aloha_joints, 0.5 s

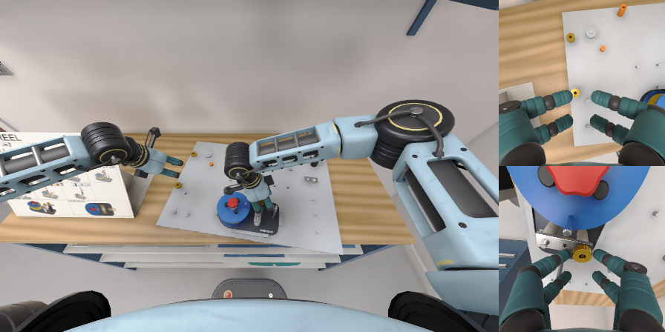R joints 95 11 -110 103 -91 91 -96, 381 -50 83, 3 -34 -94, 99 11 0, 31, tips 19 -24 131, 19 24 131, -19 24 131, -19 -24 131. L joints 99 78 -106 128 -109 63 -51, 464 266 145, 41 -11 -90, -25 -97 0, 21, tips 19 18 109, 19 -18 109, -19 -19 109, -19 19 109. Torso joints 748. Base. Head 0 52. Camera 129 2 582, 62 0 -78, 0 -100 0
[1.732, 1.370, -1.851, 2.235, -1.901, 1.099, -0.882, 0.18, 0.019, 0.018, 0.109, 0.019, -0.018, 0.109, -0.019, -0.019, 0.109, -0.019, 0.019, 0.109, 1.658, 0.197, -1.913, 1.789, -1.591, 1.580, -1.674, 0.28, 0.019, -0.024, 0.131, 0.019, 0.024, 0.131, -0.019, 0.024, 0.131, -0.019, -0.024, 0.131, 0.748, 0.000, 0.000, 0.000, 0.001, 0.899]

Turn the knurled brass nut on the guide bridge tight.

[1.732, 1.369, -1.851, 2.234, -1.901, 1.098, -0.882, 0.18, 0.019, 0.018, 0.109, 0.019, -0.019, 0.109, -0.019, -0.019, 0.109, -0.019, 0.018, 0.109, 1.658, 0.197, -1.914, 1.788, -1.592, 1.579, -1.674, 0.18, 0.019, -0.019, 0.131, 0.019, 0.020, 0.131, -0.019, 0.015, 0.131, -0.019, -0.015, 0.131, 0.748, 0.000, 0.000, 0.000, 0.001, 0.899]
